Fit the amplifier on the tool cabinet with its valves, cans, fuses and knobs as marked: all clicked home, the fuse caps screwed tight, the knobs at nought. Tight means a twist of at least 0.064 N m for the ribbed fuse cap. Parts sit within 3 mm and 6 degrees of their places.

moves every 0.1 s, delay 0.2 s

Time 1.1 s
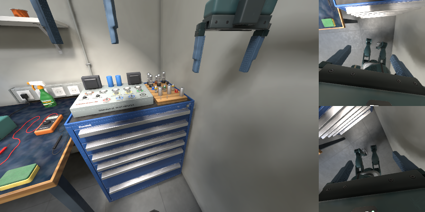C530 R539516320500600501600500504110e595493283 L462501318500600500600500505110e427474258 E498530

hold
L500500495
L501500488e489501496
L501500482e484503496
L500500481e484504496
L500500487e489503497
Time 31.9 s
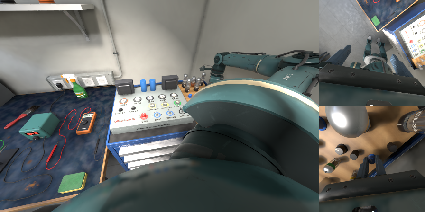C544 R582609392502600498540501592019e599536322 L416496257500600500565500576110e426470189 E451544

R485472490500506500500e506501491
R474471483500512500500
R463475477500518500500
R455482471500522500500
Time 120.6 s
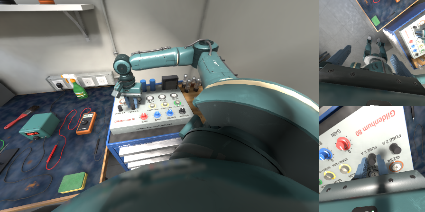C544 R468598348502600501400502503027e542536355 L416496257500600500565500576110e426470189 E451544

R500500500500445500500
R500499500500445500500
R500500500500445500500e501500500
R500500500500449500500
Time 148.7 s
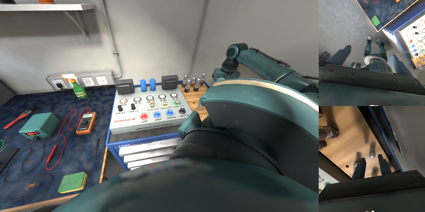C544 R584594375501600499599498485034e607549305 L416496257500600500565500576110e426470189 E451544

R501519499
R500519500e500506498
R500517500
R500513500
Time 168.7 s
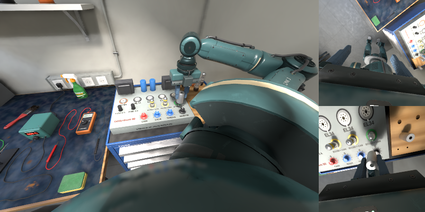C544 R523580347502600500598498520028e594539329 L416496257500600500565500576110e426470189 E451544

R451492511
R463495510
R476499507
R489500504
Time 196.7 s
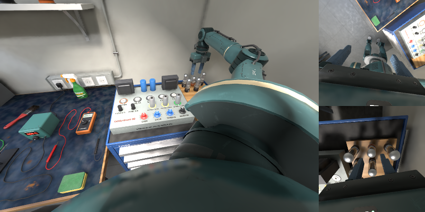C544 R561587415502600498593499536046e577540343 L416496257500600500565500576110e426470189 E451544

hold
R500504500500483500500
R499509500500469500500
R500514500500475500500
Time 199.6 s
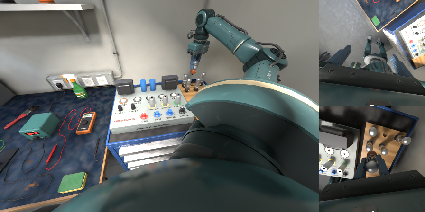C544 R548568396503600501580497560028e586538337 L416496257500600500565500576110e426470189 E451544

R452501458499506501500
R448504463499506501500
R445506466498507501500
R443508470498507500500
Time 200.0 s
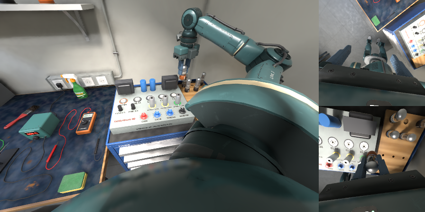C544 R531568379503600501584497554028e587537336 L416496257500600500565500576110e426470189 E451544

R442509474499506500500e465501524 Le500500499
R441510479500506501500
R440510483500506501500
R440512487499506500500
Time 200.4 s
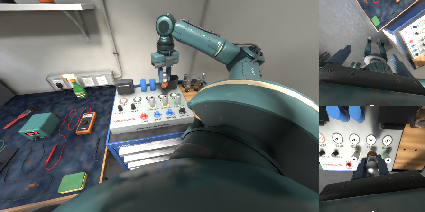C544 R504571365503600501590497544028e575538345 L416496257500600500565500576110e426470189 E451544

R439512492500506501500
R439513497500506501500
R441514500500506501500
R445514504500505501500e449502504
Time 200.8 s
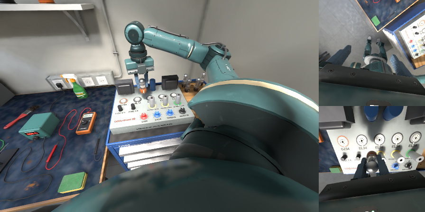C544 R478576360502600501593497536028e553539354 L416496257500600500565500576110e426470189 E451544

R451514507501504501500e454499501
R464513507501502501500
R478511506
R491506504
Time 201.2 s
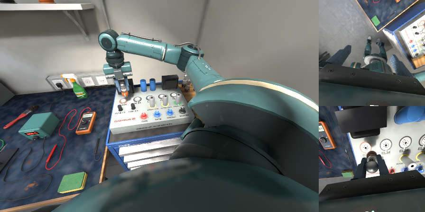C544 R455582361502600501596498529028e530540356 L416496257500600500565500576110e427470189 E451544

R498502502
hold
hold
R500508501500501500500
R500515502
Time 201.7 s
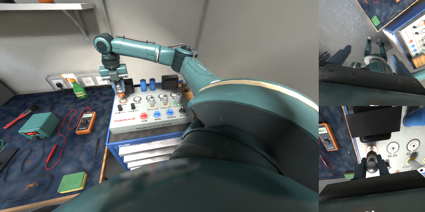C544 R451584362502600501596498529028e524541355 L416495257500600500565500576110e427470189 E451544

R500514502500501500500
R500510500
R500511500
R500512500
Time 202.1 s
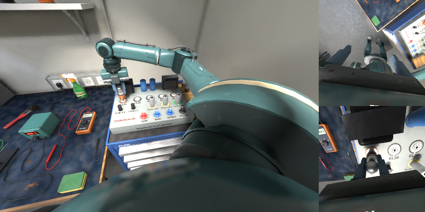C544 R451589363502600501596498528028e525543355 L416495257500600500565500576110e427470189 E451544

R501508500
hold
R500502500
hold
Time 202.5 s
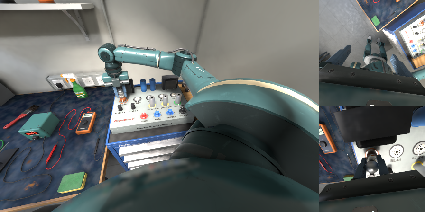C544 R451593363501600501596498528028e525545355 L416495257500600500565500576110e427470189 E451544

hold
R500505500
R500507500
R500510500
R500512500
R500514500
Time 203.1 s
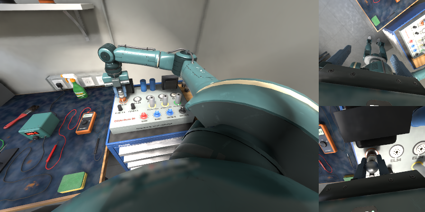C544 R451593363501600502596498528028e525545355 L416495257500600500565500576110e426470190 E451544

R500515500499500499500
R501515500
R501514500
R501510500
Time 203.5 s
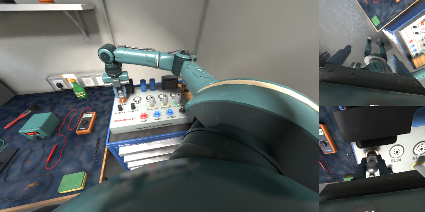C544 R451593363501600501596498528028e524545356 L416496257500600500565500576110e426470190 E451544

R501505500
R501502500
R500500500
R500499500
hold
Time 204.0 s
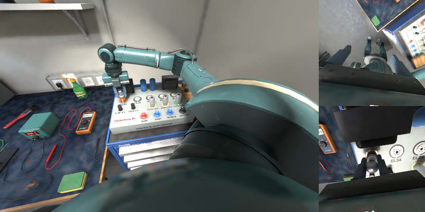C544 R451593363501600501596498528028e525545355 L416495257500600500565500576110e427470189 E451544

hold
R501499500500500500518
R501500500
hold
R500498500
R499488500
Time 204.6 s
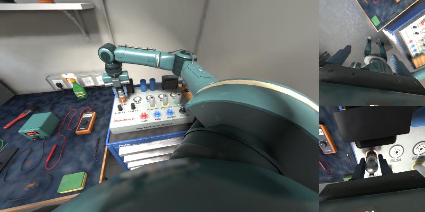C544 R451593363501600502596498528035e525545355 L416495257500600500565500576110e427470189 E451544

R499476500
R501470500
R503469501
R512475507500499499500e507488501
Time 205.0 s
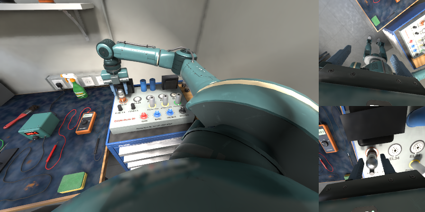C544 R451589363501600501596498528046e525543355 L416495257500600500565500576110e427470189 E451544

R524483514500497500500e519491502
R539489522500496500500e534495502
R551491526499494500500e544496500
R556492527499493500500
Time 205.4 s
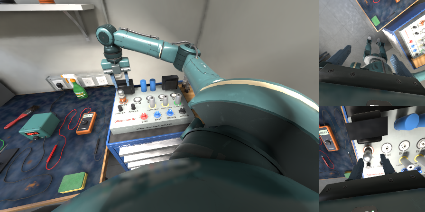C544 R456577366502600502596498530046e529539356 L416496257500600500565500576110e427470189 E451544

R557495526500494499500
R557496525500494499500
R559498524500493500500
R560499522500493500500
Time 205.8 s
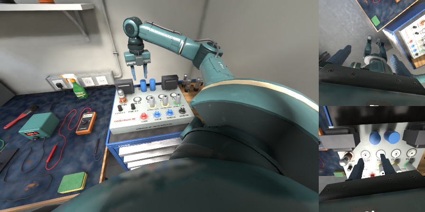C544 R479574378502600501592498538046e548538355 L416496257500600500565500576110e426470189 E451544

R560500521500494499500
R560501520500494499500
R559502519500494500500
R561505518500494500500
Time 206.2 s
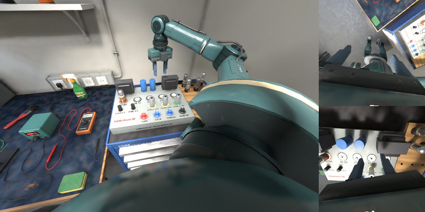C544 R502573386502600500589498546046e566538349 L416496257500600500565500576110e426470189 E451544

R561507515501494500500
R556511512501494499500
R548515510500495499500
R533517507500497500500
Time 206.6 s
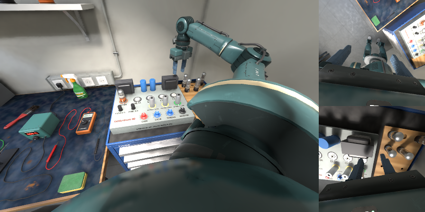C544 R532575395502600500584499555046e580538341 L416496257500600500565500576110e426470189 E451544

R518517503500499500500
R507510501
hold
hold
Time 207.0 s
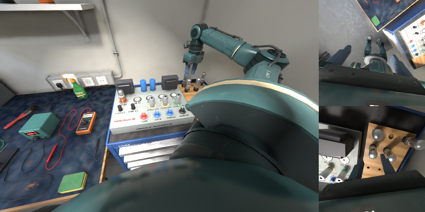C544 R547582398502600499581499559046e586538336 L416496257500600500565500576110e426470189 E451544

hold
hold
R499510500
R499520500
R500524501
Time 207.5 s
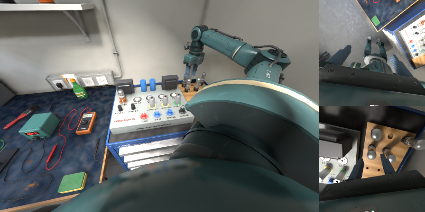C544 R547583399502600499581499559046e587538336 L416496257500600500565500576110e426470189 E451544

R500524500
R500522500
R500519500
R500511500
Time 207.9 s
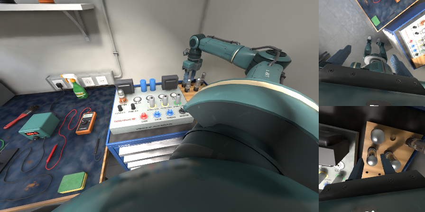C544 R547592398502600499581499559046e587538336 L416496257500600500565500576110e426470189 E451544

hold
hold
R500499500500500500460
R500499500500500500460
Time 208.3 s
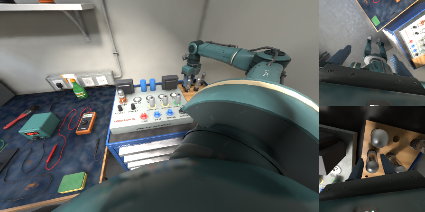C544 R547598398502600499581499559046e587538336 L416496257500600500565500576110e426470189 E451544

R500500501500500500460
R500500500500500500463
R500500500
hold
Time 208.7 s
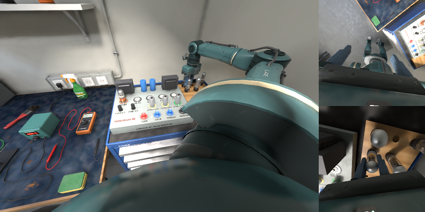C544 R547598398502600499581499559029e587538336 L416496257500600500565500576110e426470189 E451544

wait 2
R500491500
R500481499
R500475498
R499474495
